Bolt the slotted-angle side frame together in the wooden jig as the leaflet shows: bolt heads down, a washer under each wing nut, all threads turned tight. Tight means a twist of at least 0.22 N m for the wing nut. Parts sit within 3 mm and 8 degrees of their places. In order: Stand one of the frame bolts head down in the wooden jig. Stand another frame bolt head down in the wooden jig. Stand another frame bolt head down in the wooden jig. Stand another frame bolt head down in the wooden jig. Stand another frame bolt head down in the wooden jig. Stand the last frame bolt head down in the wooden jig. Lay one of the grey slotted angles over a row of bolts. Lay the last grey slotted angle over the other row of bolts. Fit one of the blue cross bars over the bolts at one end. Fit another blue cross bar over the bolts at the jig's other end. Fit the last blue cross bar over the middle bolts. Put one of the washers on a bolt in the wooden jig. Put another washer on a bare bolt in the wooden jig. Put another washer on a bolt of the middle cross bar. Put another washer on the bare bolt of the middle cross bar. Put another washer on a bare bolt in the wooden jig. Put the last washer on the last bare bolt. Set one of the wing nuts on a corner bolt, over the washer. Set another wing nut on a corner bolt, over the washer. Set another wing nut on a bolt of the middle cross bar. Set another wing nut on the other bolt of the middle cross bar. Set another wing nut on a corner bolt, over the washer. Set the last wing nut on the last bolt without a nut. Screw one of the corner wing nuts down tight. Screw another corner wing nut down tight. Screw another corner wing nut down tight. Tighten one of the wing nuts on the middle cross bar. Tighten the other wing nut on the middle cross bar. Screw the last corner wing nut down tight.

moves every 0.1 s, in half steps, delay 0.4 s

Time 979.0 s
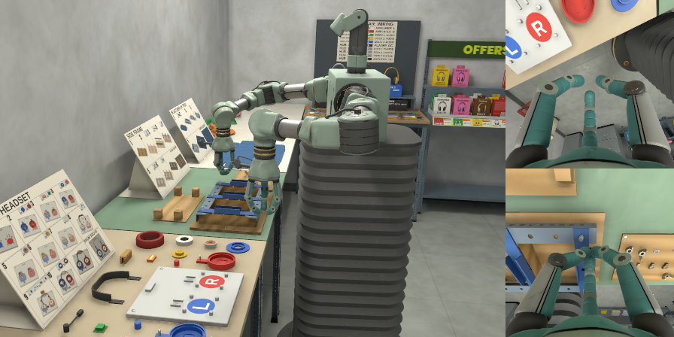C516 R467650745501600500563500578001t500493647i508505647m492505647e515577796 L503627584500600500507500600021t500519646i516491647m484491647e556561538

hold
R501508499
R500518497
R501526499
R501524501
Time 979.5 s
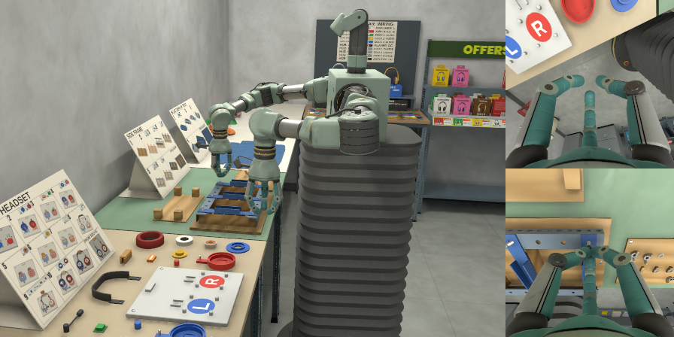C516 R465651743500600500563500578001t500493647i508505647m492505647e513578793 L503627584500600500507500600021t500519646i516491647m484491647e556561538

R501516501
hold
hold
hold
hold
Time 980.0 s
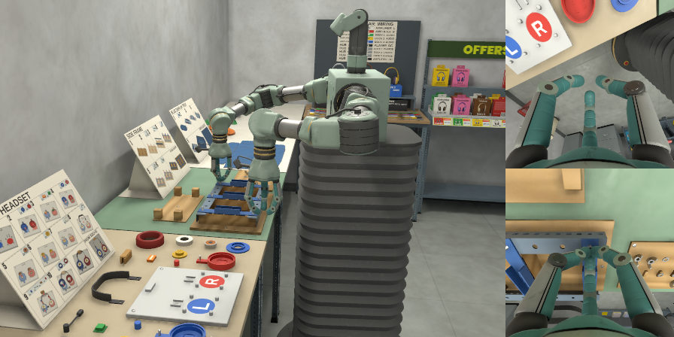C516 R464655742500600500563500578000t500493647i508505647m492505647e512580792 L503627584500600500507500600021t500519646i516491647m484491647e556561538

Rt500504498
Rt500500499i498498498m502498498
Rt500496500i502500499m499500499
Rt500495500i503501500m497501500
Rt500494500i503501500m497501500
R504498501t500497500m497501500
R506486503t500494500i505503500m495503500
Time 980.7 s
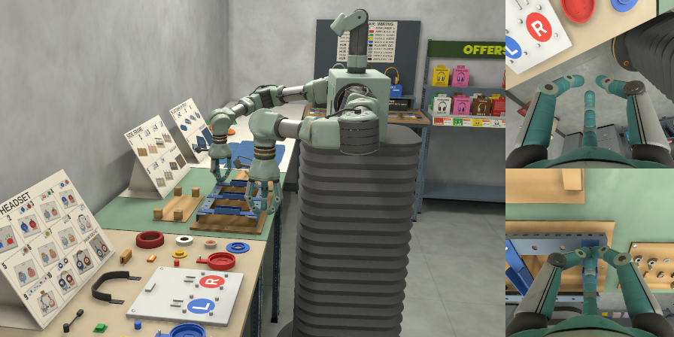C516 R464656742500600500563500578001t500493646i508505647m492505647e512581792 L503627584500600500507500600021t500519646i516491647m484491647e556561538

R507466507
R515452519
R528454537
R548470560
R564492584
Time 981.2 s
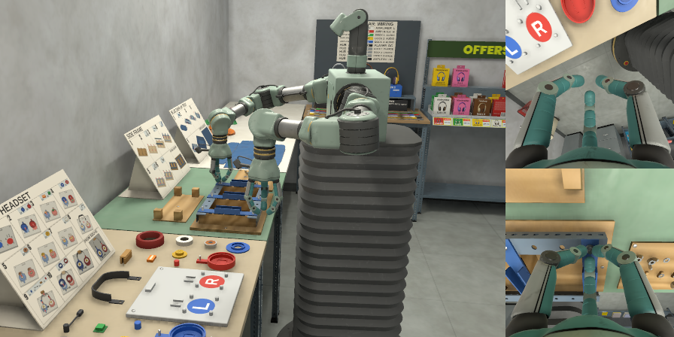C516 R464655743500600500563500578013t500485647i512507647m488507647e512581792 L503627584500600500507500600021t500519646i516491647m484491647e556561538

R576512600
R585528611
R588536614
R590542615
R587540610
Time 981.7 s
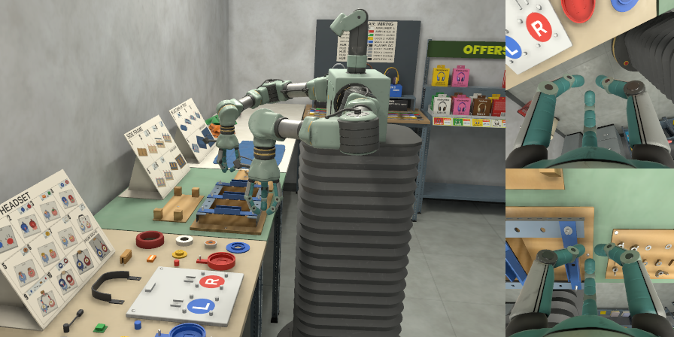C516 R473649754500600500563500578018t500483647i515508647m485509647e520575801 L503627584500600500507500600021t500519646i516491647m484491647e556561538

R584538604
R570532589
R552524567
R533514541
R518506519
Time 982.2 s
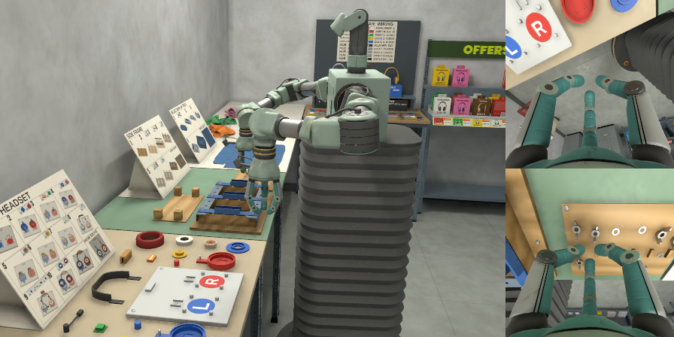C516 R492657779500600500563500578018t500483647i515509647m485509647e544576817 L503626584500600500507500600021t500519646i516491647m484491647e556561538

R507500507
hold
hold
R501510499
R500524497
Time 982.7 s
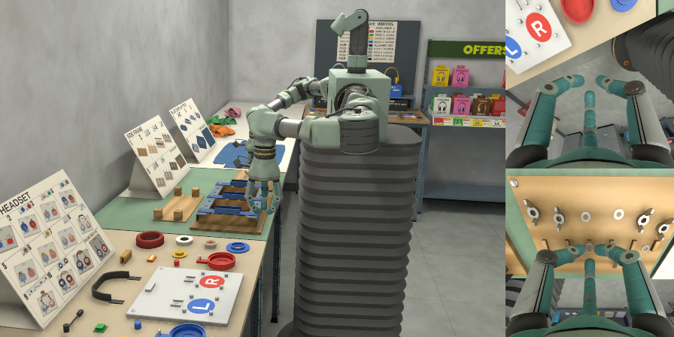C516 R501662791500600500563500578018t500483647i515509647m485509647e557575823 L503626584500600500507500600021t500519646i516491647m484491647e556561538

R501532496
R500530497
R501520499
hold
hold
Rt500504500i496498500m504497500
